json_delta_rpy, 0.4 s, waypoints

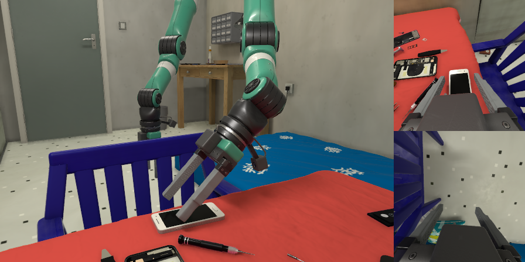R 274 18 413, 0 0 -100, 0 -100 0, 80. L 404 472 526, 70 -10 -71, -14 -99 0, 72. Base. Camera 604 889 759, -49 -84 -22, -86 50 0

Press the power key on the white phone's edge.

{"right": {"position": {"x": 0.0, "y": 0.0, "z": -0.2}}, "left": {"position": {"x": 1.3, "y": -0.2, "z": -17.0}, "rotation": {"roll": 0.5, "pitch": 2.8, "yaw": 0.4}}, "base": {"forward": -0.3, "left": 0.0, "turn_left": 0.0}}
